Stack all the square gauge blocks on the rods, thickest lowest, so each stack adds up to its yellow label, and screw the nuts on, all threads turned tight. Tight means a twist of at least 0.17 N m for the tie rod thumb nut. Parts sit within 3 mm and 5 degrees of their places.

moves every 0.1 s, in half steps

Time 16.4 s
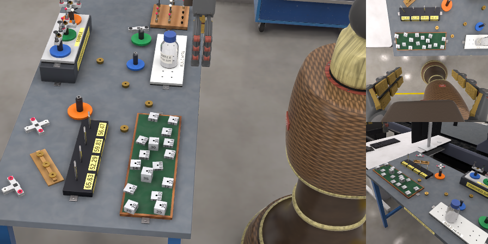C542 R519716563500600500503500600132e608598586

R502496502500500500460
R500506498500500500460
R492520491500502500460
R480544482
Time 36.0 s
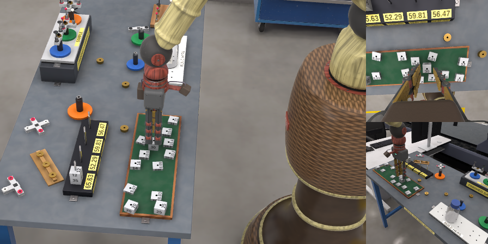C542 R491791566500600499508501600037e552637578

R500516502
R502524502
R502522502500502500481
R502514502
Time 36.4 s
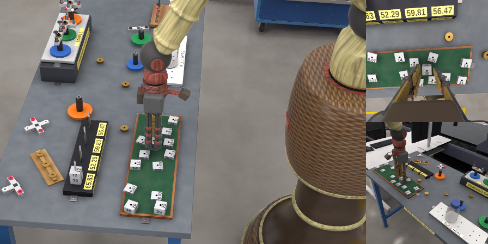C542 R491795567500600499508501600037e550640577

R500504502
hold
R502498502
hold
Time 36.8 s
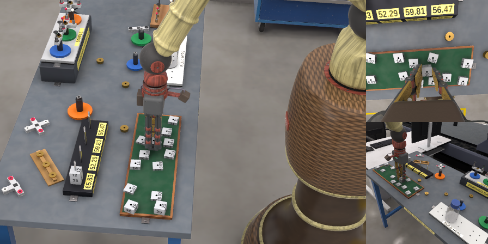C542 R491796567500600499509501600027e550641577

hold
hold
hold
R500482500
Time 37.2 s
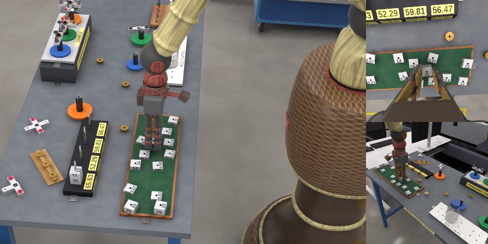C542 R491796567500600499509501600027e549641577

R492464502
R463444499
R434436499500498500500
R408438498
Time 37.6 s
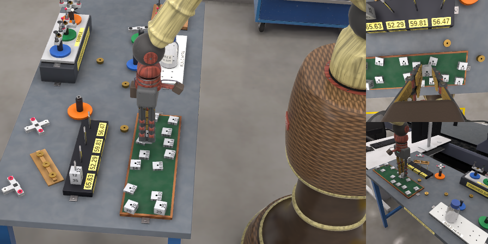C542 R484788566500600499508501600027e550638578

R395446497
R393454497
R395456497500498502500
R399458496
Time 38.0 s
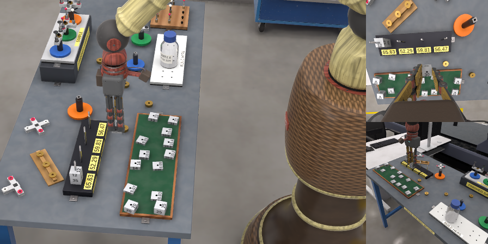C542 R463779565501600499507500600027e544644578

R407464497
R422476498
R439486500
R459498500
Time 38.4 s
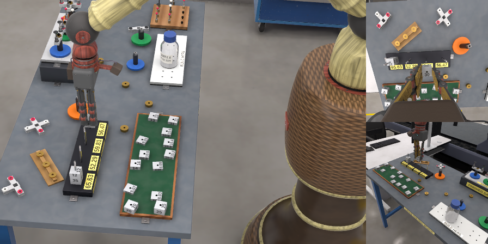C542 R446774565501600500507500600027e537653578

R478504501
R494504501
hold
hold
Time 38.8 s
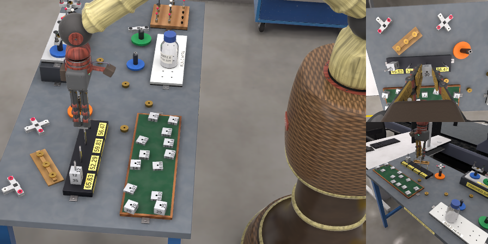C542 R442775564500600500507500600027e535656578

hold
hold
R502498502
R502500502
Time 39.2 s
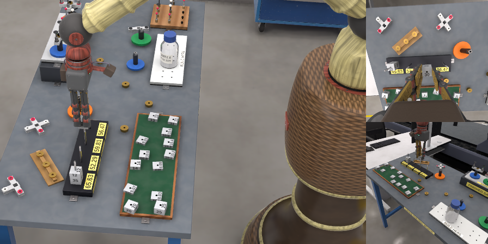C542 R442775564500600500507501600027e535656578

R504506501
R504510501
hold
hold
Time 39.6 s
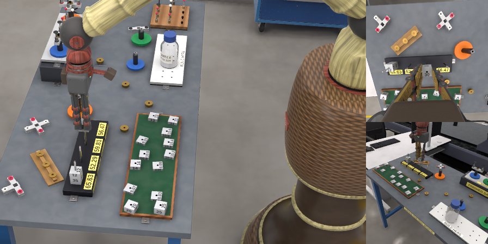C542 R443778564500600500507500600027e534658578

hold
hold
hold
R502516502
R502536502
